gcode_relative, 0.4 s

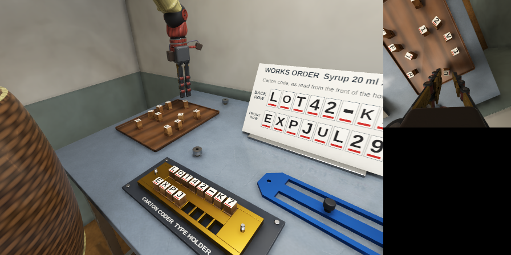R 745 -123 82, -1 0 -100, 76 65 -1, 30. Base. Camera -24 -451 370, 81 33 -49, 32 -94 -9

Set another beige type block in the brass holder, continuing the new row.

G91 G1 X0.6 Y-0.2 Z-6.0 A0.0 B0.0 C0.2 S30.3
